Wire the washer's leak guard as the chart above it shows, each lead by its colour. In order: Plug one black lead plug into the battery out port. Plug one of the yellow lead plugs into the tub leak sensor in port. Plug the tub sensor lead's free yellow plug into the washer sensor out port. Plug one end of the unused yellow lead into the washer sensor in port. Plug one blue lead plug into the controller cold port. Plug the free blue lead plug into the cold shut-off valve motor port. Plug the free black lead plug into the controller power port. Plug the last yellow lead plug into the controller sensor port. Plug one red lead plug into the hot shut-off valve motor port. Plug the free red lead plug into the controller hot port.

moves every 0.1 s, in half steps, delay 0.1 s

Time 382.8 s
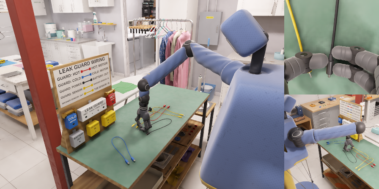C524 R500711562494600507565509424006t500483659i515509660m485513659e587571600

Ri500495501
Rt500501499i500500501
Rt500505498i500498499m500498500
hold
hold
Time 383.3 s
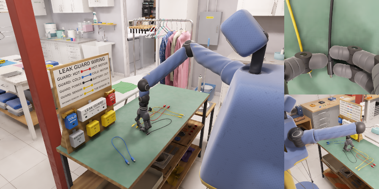C524 R500711562494600507565509424004t500483658i515506660m485514659e587571600

R500498497
R500494497
R502490496
R502476496m500497499
R504456495
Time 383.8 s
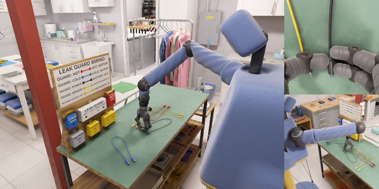C524 R500710562494600507565509425003t500485658i515507660m485514660e588570600

R503448493t500504498i500497498e512472499
R503452493m500496498e508472497
R501466494i500496498
R500486497t500505498m500495498
hold
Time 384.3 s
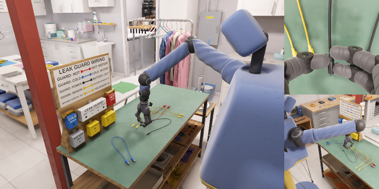C524 R501700561494600507565509425003t500485658i515506660m485514660e591564600

Rt500506497i500495497m500495497
Rt500507497i500494497m500494497
hold
R497494492t500507496m500493497
R491490487500504500500t500508495i500493496m500493496
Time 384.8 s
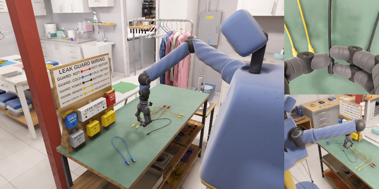C524 R501700561494600507565509424002t500486659i515506660m485513660e590564600

R478482476500512500500i500492496m500492496
R463474465499518498500t500509495
R451466451499524498500
R439460438497530500500t500510494i500491495m500491495e434486468
R433460432497534500500t500511494e428486463
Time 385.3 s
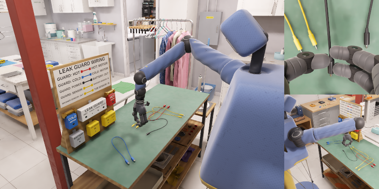C524 R491694552495600507552508415001t500486659i515506661m485513660e577561594

R429466430497536500500m500490495e423496459
R429476430498536501500t500512493i500490494e421506457
R428486428498536501500m500489495e424512458
R426494425497538502500t500513492i500489494m500489494e425516455
R427498427497538502500m500488494
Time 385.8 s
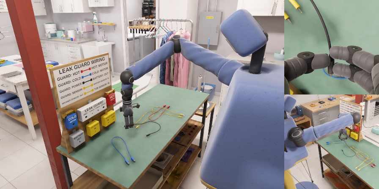C524 R471687533497600505519506402001t500486659i515506660m485513661e556561581

R426496425497538502500
R427498427497538502500t500514491i500488493m500487493e427520444
R427498427498538501500e429492433
R427496427500538503500t500515490i500487492e430490427
R426494425498536504500e434512434
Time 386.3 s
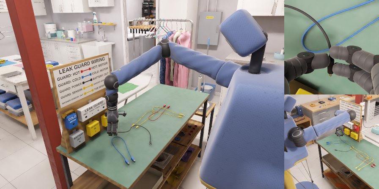C524 R450687514498600504482503402000t500486659i515505661m485512661e535562563

R429496430498536504500t500516490m500486492e442526441
R430498432498536504500e442530438
R433498435498534504500t500517489i500486492m500485492e446528437
R434500441498530504500e449528438
R441504458500524503500t500518488i500485491m500484491e459524445
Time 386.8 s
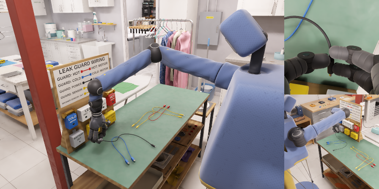C524 R431687495497600502450501413000t500486659i515505661m485512661e520569546

R445510477500518503500e464528452
R450518498501510502500t500520487i500485490m500483490e474528462
R456520514501504502500i500484490
R462520519t500520486i500484489
R473514517t500521485m500482489
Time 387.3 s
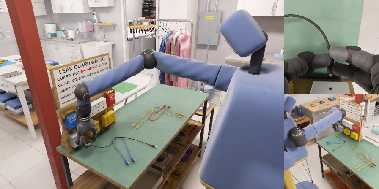C524 R416692493497600503440500420000t500486660i515505661m485512661e513574536

R482510510i500483489
R492504506
R497500502
hold
R502498499501502502500
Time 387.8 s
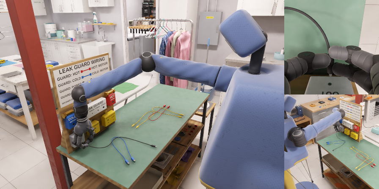C524 R412694496496600503441500420000t500486660i515504661m485512661e512576534

hold
hold
R497496500
R492496503
R489496505
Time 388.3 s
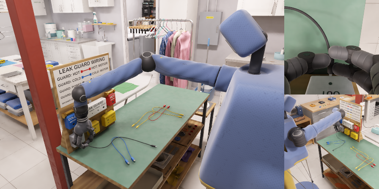C524 R412694496496600503440500420000t500486660i515504661m485512661e512576534

R489498508
R487498506
R489496505
R492496503
R494498502
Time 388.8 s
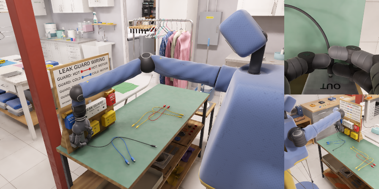C524 R409694499496600503440500420000t500487660i515504660m485512661e510577532

Rt500523483i500482488m500480488
Rt500526481i500480486m500478486
R498496501t500528478i500478484m500476484
hold
hold
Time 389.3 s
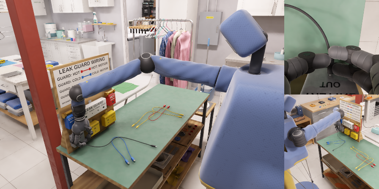C524 R408694499496600503440500420000t500487660i515504660m485512661e510577532

R497496502
R493496505
R490496507
R491496509
R493496507
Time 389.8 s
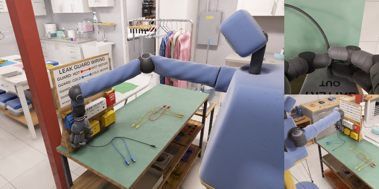C524 R407694499496600503440500420000t500487660i515504660m485512661e510578531

hold
R495496503
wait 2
R490494507
R487494509
R482494513
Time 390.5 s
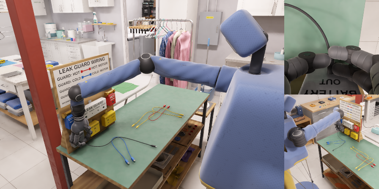C524 R407694499496600503440500420000t500487660i515504660m485512661e509578530

R479494515
hold
hold
hold
R484496511
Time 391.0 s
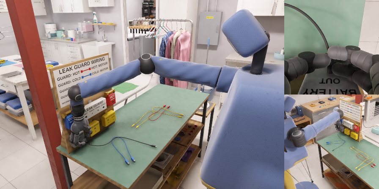C524 R407694500496600503440500420000t500487660i515503660m485511662e509578529

R487496509
R492496506
R497496502
R500496500
R500496497
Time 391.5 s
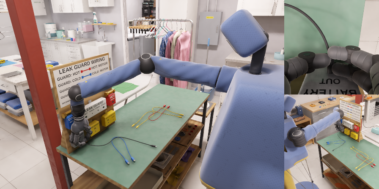C524 R407694500496600503440500420000t500487660i515503660m485511662e510578531

R500496497
hold
hold
Rt500528477m500476483
Rt500522483i500486489m500482487
Rt500505494i500503496m500497494
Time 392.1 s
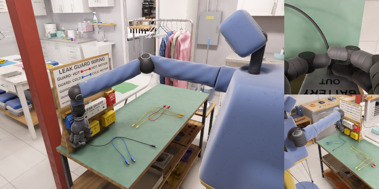C524 R407694499496600503440500420000t500487660i515503660m485511662e510578531

Rt500491499i500518500m500510498
Rt500486500i500520500m500513499
Rt500485501i500520501m500515500
Rt500492500i500510501m500508501
Rt500498499i500503500m500502500
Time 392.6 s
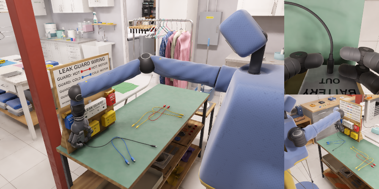C524 R407693499496600503440500420030t500473659i515526660m485525660e510577531

R503498498t500501499i500499500
hold
hold
hold
R502494496
R504488495
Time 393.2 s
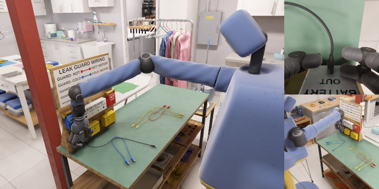C524 R407693499496600503440500420029t500474658i515525660m485525660e510577531

R508478494e502486499
R515472490
R530468479
R544468469e514478520
R557470463500498500500e517456517
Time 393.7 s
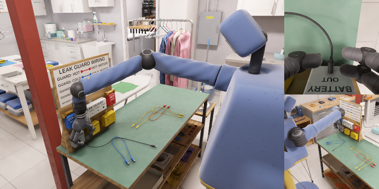C524 R413686495495600503440500420029t500474658i515525660m485525660e513571535

R567476460499494498500e522452521
R573482478499486498500e527470535
R571486507499476498500e534482549
R567490541498462497500e543480558
R563496569498452497500e552476564
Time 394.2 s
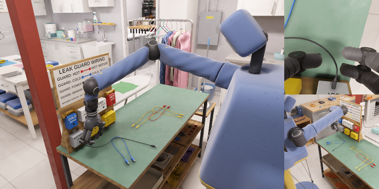C524 R432682495495600502456500410029t500474658i515525660m485525660e523560547

R560498582498446497500e557482568
R559496588499442496500e558496569
R559498591500440497500e560492565
R559498591500440497500e561480555
R560496590500440497500e559478549
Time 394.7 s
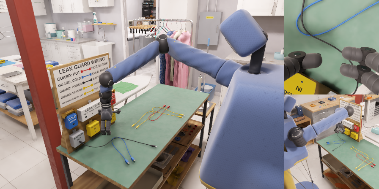C524 R449682519497600499510500401029t500474658i515525660m485525660e541554566

R558498586500442497500e557478543
R556498588500442497500e555476537
R557498589502444496500
R553500587503450498500
R552504581502458499500
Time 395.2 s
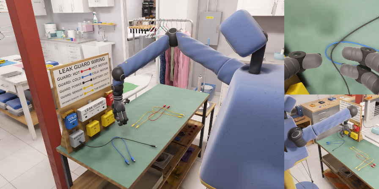C524 R464682544499600499560500420029t500474658i515525660m485525660e557547577

R549506578502466499500e553512541
R544508574502472499500e553536548
R542512573502478499500e551538545
R540514572502482499500e543526533
R538512561502484499500e542530532
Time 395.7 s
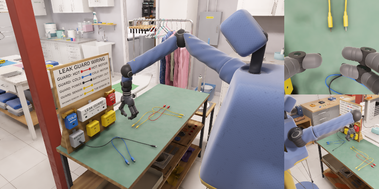C524 R477686566500600499579499438029t500474658i515525660m485525660e573552589

R530508550502486499500e538536530
R520506535503490500500
R515502521
R507498507502498499500
hold
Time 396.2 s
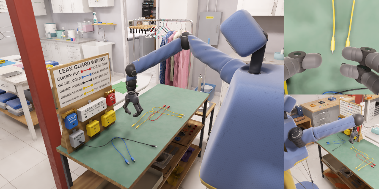C524 R482688575500600500583500445029t500474658i515525660m485525660e579556593

hold
hold
R502510499499500498500
R503524500498498497500t500506497i500495498m500495498
R503544500495496493500t500503500i500497500m500497500
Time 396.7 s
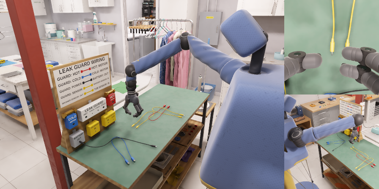C524 R482690575501600499584499445029t500474658i515525660m485524660e579557593

R501560502494494492500t500506497i500495498m500495498
R502566503493492490500t500513494i500489495m500489495
R504560502494494492500t500500501i500499500m500499500e474564501
R504546499498498494500t500505499i500494499m500494499e483562504
R503534498t500493505i500505504m500505504e490542502
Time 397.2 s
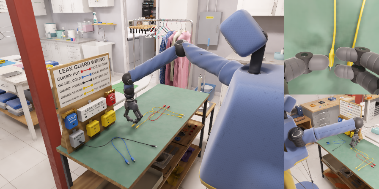C524 R483706576510599494586489450011t500483655i515517657m485516657e572569593

R500522497500498500500e489522498
R499514496
R500508497
R500506497
R502506496
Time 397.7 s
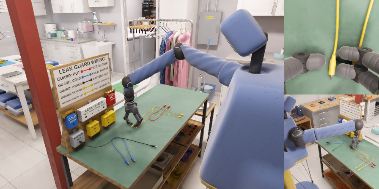C524 R483711577510599494586488451018t500480657i515520660m485520660e570574593

hold
Rt500497503
hold
Rt500496503
R503502493t500496504
R503500493
R503504493t500496504
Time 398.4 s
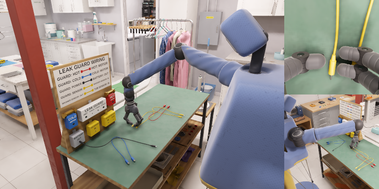C524 R483711576510599494586489451019t500479658i515520660m485520660e570574593

R503506493
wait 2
Rt500503502i500495500m500495500
Rt500504501
Ri500495500m500495500
R504506495t500503501i500495500m500495500
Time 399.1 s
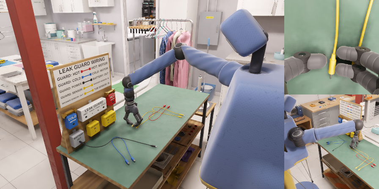C524 R483711576509599494586489451011t500482657i515516660m485516660e570574593

Ri500495500m500495500
Rt500502501i500495500m500495500
Rt500503501i500495500m500495500
Rt500498501i500495500m500501500
Ri500494500m500501500
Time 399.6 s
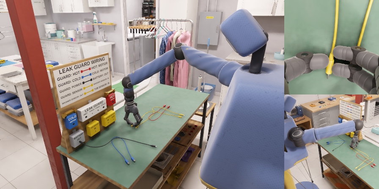C524 R483711576510599494586488451004t500485658i515510661m485511660e570574593

Ri500494499
Ri500494499
Rt500503500i500497498m500498499
Rm500497499
R502500499
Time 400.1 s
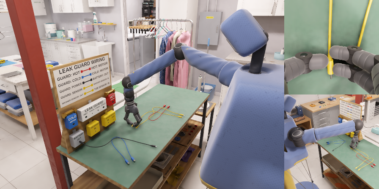C524 R483711576510599494586488451003t500484657i515506660m485513660e570574593

R503496498
R502492496
R499478498
R497458500t500503499m500497499
R496450501i500497499m500497499
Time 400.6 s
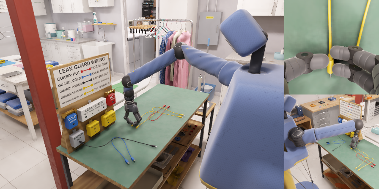C524 R483707576510599494586488451002t500485658i515507660m485512660e571572593

R494450499t500504498i500496498m500496498
R497464500
R499482498t500505498m500495498
Ri500495498
Rt500506497i500495497
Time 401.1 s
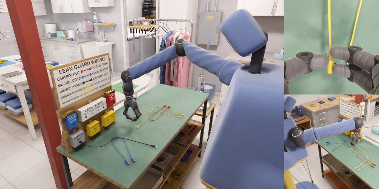C524 R482700576510599494586488451002t500485658i515506660m485511660e572568593

Rt500507497i500494497m500494497
Rt500507496i500494496
R499492491500506500500t500508496i500493496m500493497
R496486481501512502500
R492474464501522502500t500509495m500492496
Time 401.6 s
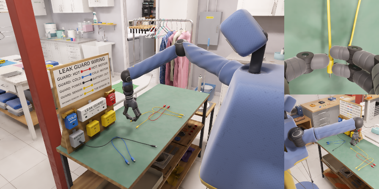C524 R482699575510599493585488448001t500485659i515506661m485511661e572568593

R487462446501534502500i500492496e498492497
R479456432501544502500t500510494i500491495m500491495
R470454419501554504500
R463466411501562504500t500511494m500490495
R457478410502566503500i500490494
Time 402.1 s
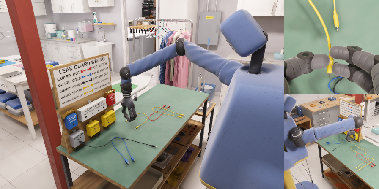C524 R474689556503600492552492415001t500485659i515506661m485511661e570567592

R450488411502568503500t500512493e452518477
R444494410502570503500t500513493i500490494m500489495e446518472
R441496409504570502500e434500458
R440496415505568504500t500514492i500489494m500488494e427492448
R437494417505568504500t500514491i500488493m500487493e426504447
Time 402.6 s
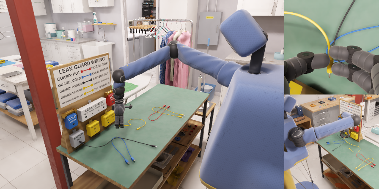C524 R459687532496600497490496401000t500486660i515505661m485511661e554568581

R436496423504566502500e421496436
R437500441503556500500t500516490i500487492m500486492e427488434
R439504457503546500500e437500441
R446512482503532500500e449520455
R449518504503518500500t500517489i500487492m500485492
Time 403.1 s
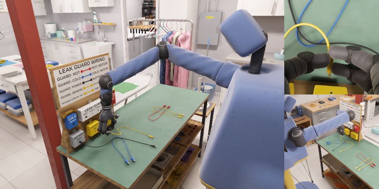C524 R442689519496600502444500417000t500486660i515504661m485511661e535568565

R455518516i500486491m500485491
R465518520t500518488
R476514514i500485490m500484490
R484508509t500519487
R491502501501500502500m500483490
